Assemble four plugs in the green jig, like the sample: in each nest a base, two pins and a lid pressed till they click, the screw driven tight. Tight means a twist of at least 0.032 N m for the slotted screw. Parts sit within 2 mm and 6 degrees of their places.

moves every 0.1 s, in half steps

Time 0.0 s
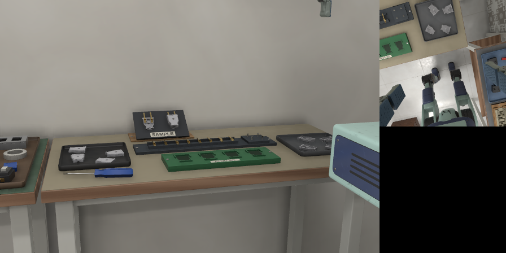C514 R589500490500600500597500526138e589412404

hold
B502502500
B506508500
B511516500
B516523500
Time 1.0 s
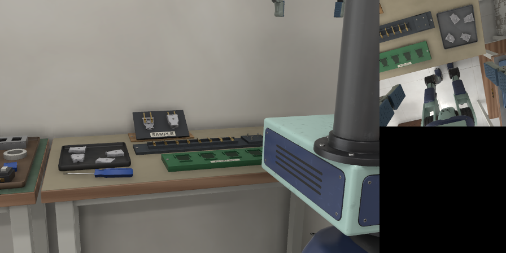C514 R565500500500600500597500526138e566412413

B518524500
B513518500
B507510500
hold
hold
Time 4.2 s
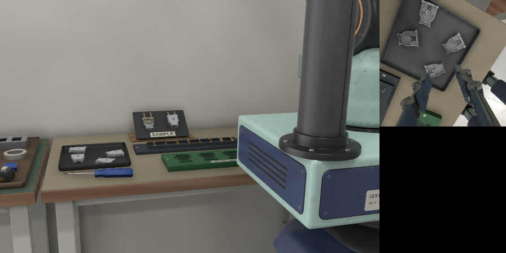C514 R578567511500600500583500444046e544434461

R487526509
R487526509
R487526511
R492524506
R498520501
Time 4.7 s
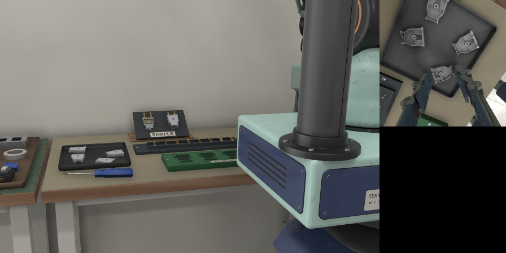C514 R575574513500600500584500445046e543439465

R500512500
R500506500
hold
R501500498501498498500
R502500499501498498485
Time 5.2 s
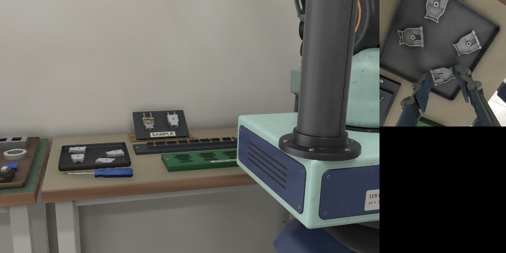C514 R575576513500600500584500446046e543439466

R500500500500500500500
hold
hold
hold
hold
R500484500
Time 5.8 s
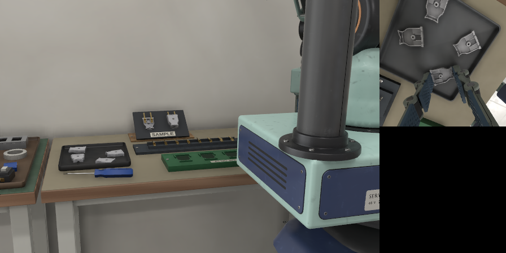C514 R575576513500600500584500446039e543439466

R494470498
R466464489500504500500
R433466478500510500500
R407468469500518500500
R394474464500526500500e433480439
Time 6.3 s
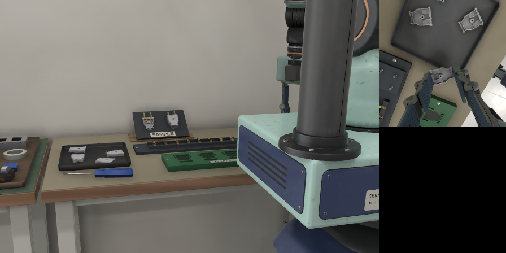C514 R563567509500600501580500439039e536433456

R390482463500530500500
R384486461498530499500
R384488461498530499500
R386490462500530500500
R386494462499530502500
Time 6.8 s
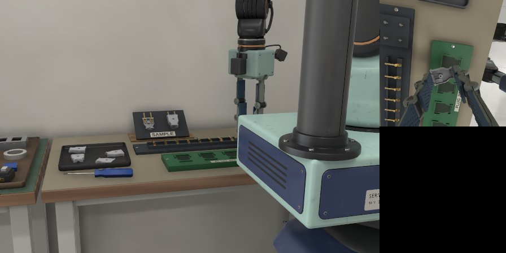C514 R532563498501600500560499420039e519430439

R384496461499530502500
R386500462499530502500e448514445
R391506465499530502500
R411510470499530502500
R429514477500530500500
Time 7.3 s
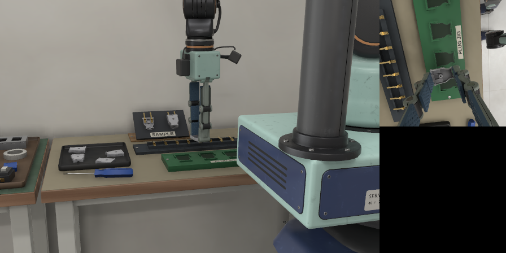C514 R503564488501600499535499406039e506434425

R455514484499522502500
R473510491501512502500
R490506497499506502500
hold
R500500500500500500500
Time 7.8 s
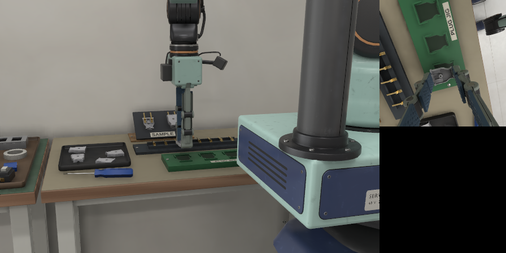C514 R496566486500600499524499403039e502437423

hold
R500500500
R500504500
R499522496500498500500
R499538489499496502500
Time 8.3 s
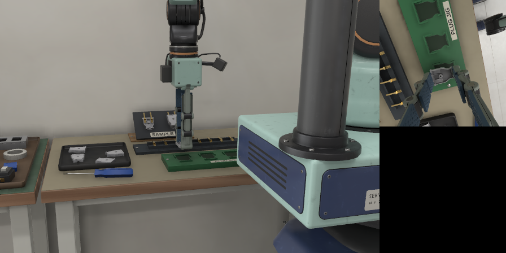C514 R496568485500600499524499403039e501437423

R500534492
R501518498
R500506500
R498504499
R500502500
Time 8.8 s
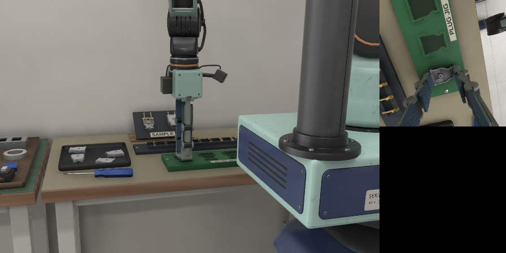C514 R495573484499600499526499403039e500439425

hold
hold
R500502500
R500504500500500500510
R500502500500500500508
hold
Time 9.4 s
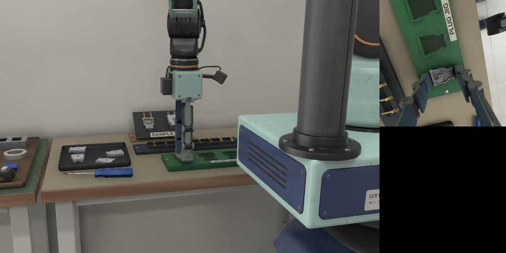C514 R495574484499600499526499403047e500439426

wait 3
R500498500
R500486500
R505474503
R533468517
R564472533500500500490e524484519
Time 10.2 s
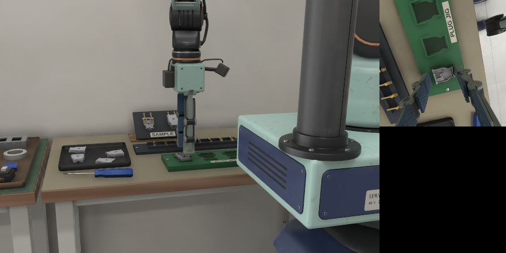C514 R498569486499600499526500403047e503437425

R586478543500498500500
R599484549
R604488552501496498500
R608490553
R608492553
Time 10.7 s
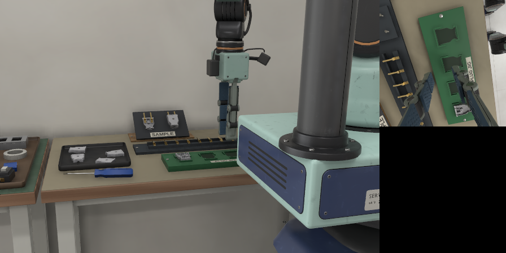C514 R524564499499600500528500404037e513434438

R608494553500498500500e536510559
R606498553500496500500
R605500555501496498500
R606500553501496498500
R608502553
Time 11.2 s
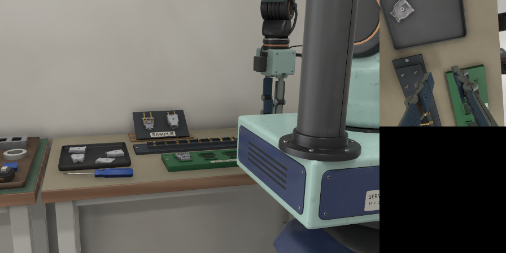C514 R554564514500600499531499405037e524437454

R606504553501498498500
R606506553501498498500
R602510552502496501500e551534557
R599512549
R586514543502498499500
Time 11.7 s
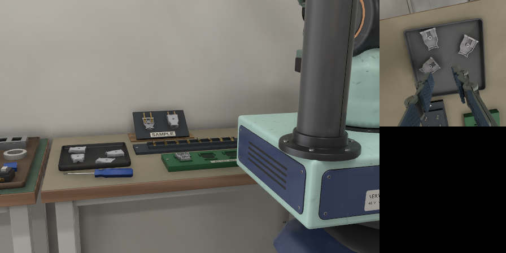C514 R582566528499600499533499406037e539446471

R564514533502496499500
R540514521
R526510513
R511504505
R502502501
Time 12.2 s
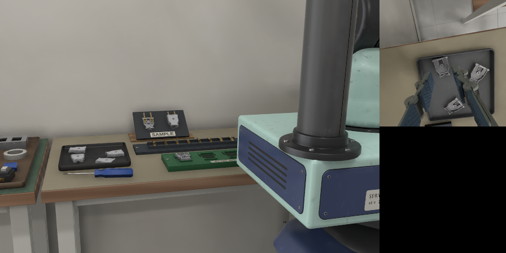C514 R593569533500600500535500406037e547451477

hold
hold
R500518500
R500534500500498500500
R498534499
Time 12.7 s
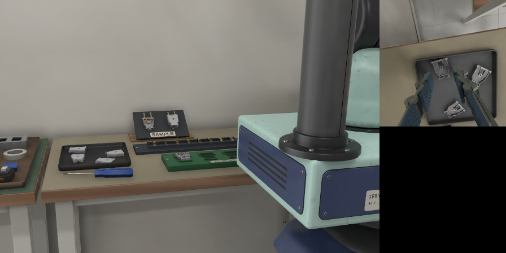C514 R593573533500600500536500407037e547453478

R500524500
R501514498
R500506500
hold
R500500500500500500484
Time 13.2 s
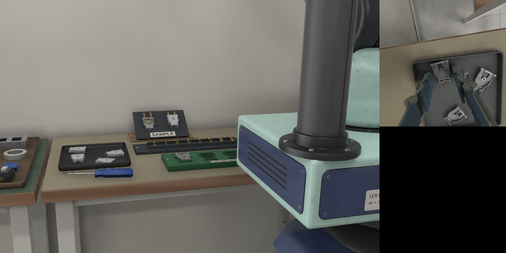C514 R593576533500600500536500407037e547455479

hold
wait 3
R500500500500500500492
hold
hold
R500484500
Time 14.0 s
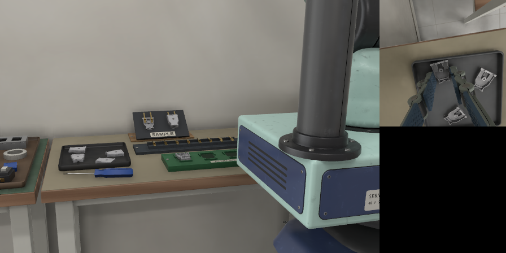C514 R593576533500600500536500407029e547455479

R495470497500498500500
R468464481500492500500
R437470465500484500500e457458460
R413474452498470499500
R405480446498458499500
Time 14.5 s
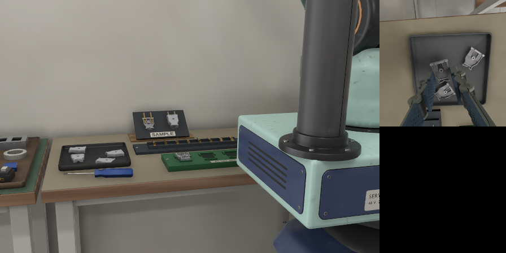C514 R581568527500600501548501412029e540445470

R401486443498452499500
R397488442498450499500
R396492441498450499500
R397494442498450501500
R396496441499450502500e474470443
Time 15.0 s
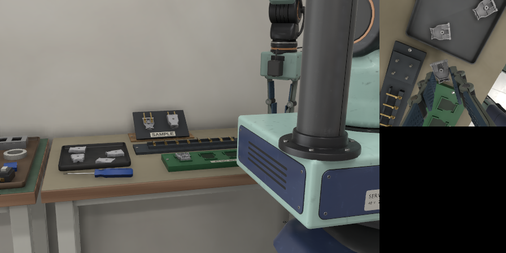C514 R553565511501600501582500443029e531433453

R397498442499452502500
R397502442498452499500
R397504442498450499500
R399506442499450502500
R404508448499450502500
